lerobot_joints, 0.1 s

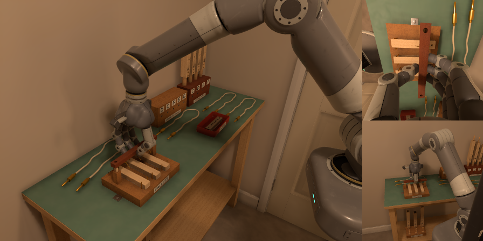R joints -9 37 -12 88 -8 62 -5, 683 2 109, 5 -1 -100, 95 -30 5, 14, tips 0 -19 175, 30 18 178, 0 18 178, -30 18 178. Torso joints 703. Camera 379 656 626, 21 -84 -50, -96 -27 5
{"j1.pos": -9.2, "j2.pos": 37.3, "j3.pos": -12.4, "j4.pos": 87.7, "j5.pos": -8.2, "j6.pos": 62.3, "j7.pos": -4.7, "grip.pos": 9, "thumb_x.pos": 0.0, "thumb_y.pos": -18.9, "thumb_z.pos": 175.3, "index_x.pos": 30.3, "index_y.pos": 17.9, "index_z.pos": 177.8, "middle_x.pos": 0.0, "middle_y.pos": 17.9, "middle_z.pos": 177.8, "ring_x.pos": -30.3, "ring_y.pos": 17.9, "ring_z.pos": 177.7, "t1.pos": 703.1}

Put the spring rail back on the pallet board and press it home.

{"j1.pos": -9.4, "j2.pos": 36.9, "j3.pos": -12.4, "j4.pos": 89.2, "j5.pos": -7.5, "j6.pos": 59.6, "j7.pos": -3.8, "grip.pos": 0, "thumb_x.pos": 0.0, "thumb_y.pos": 9.4, "thumb_z.pos": 160.4, "index_x.pos": 30.3, "index_y.pos": 1.9, "index_z.pos": 171.8, "middle_x.pos": 0.0, "middle_y.pos": 1.9, "middle_z.pos": 171.8, "ring_x.pos": -30.3, "ring_y.pos": 1.9, "ring_z.pos": 171.7, "t1.pos": 703.1}
